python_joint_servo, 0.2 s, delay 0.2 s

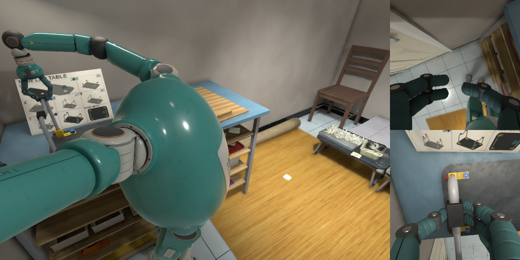R joints 114 48 -84 55 -73 100 -4, 591 -201 1101, -3 -2 -100, -80 -60 3, 18, tips 0 -18 145, 12 17 146, -12 18 146. L joints 108 103 -68 138 -69 97 -16, 306 315 1097, 14 13 -98, 24 -97 -10, 18, tips 0 18 129, 12 -17 131, -12 -17 131. Torso joints 468. Base. Camera -191 555 1466, 11 -84 -54, -99 -13 -1
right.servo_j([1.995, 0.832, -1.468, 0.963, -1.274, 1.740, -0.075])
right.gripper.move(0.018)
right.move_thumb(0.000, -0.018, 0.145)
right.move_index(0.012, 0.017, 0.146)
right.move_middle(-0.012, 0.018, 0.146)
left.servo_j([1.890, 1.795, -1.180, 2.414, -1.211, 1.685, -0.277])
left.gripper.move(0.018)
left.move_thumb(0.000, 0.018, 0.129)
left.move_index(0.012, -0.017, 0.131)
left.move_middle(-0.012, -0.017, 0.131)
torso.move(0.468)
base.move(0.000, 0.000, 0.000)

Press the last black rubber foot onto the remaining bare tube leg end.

right.servo_j([2.012, 0.832, -1.466, 0.956, -1.270, 1.760, -0.076])
right.gripper.move(0.003)
right.move_thumb(0.000, 0.013, 0.129)
right.move_index(0.012, -0.009, 0.134)
right.move_middle(-0.012, -0.006, 0.136)
left.servo_j([1.896, 1.799, -1.175, 2.416, -1.205, 1.689, -0.276])
left.move_middle(-0.012, -0.016, 0.131)
